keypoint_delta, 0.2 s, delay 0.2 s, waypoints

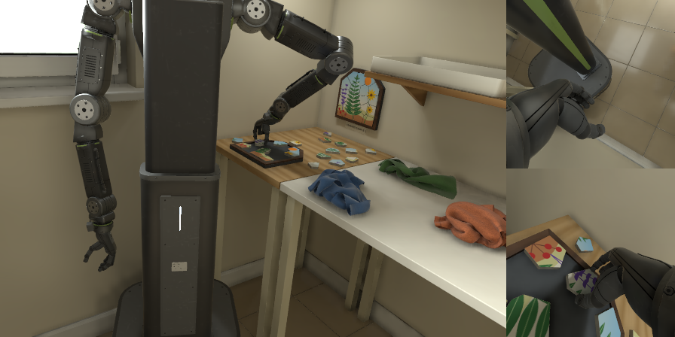R 71 504 1591, -1 100 -1, -62 0 78, 31, tips 13 10 104, 13 70 105, 5 38 53, -8 36 47, -18 35 43. L -445 805 1109, -58 80 -19, -80 -60 -8, 40, tips 13 -13 104, 18 -66 105, 3 -66 106, -10 -66 102, -23 -68 92. Base. Camera 1335, 3 37 93, 100 -8 0

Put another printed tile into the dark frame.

R499499500505501498498501504t500497500i500503500m500500500r500500501l500500500 L500500500504503500496497500t500500500m500501499r500500500l500500500 B500500500
